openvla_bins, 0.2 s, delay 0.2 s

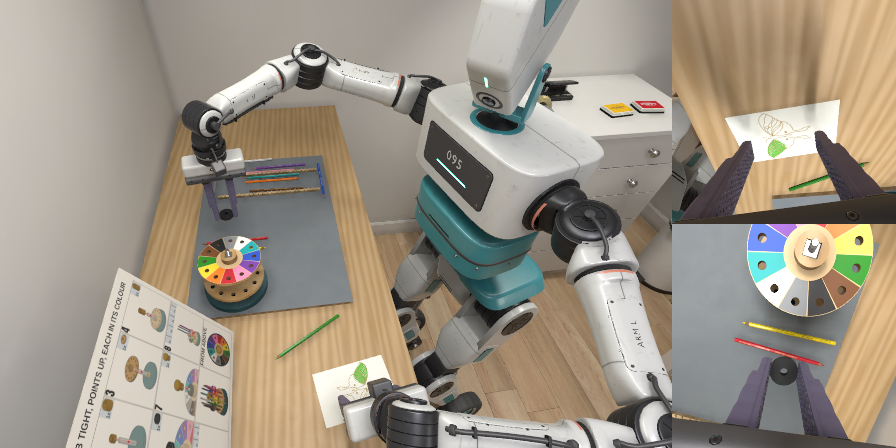R -273 -28 959, -2 70 71, -96 20 -22, 32. L 55 326 731, -16 26 95, -96 18 -21, 76. Base. Camera 1640, 2 -70 -71

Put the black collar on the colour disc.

133 138 104 128 128 128 44 128 128 128 128 128 128 152 128 128 128
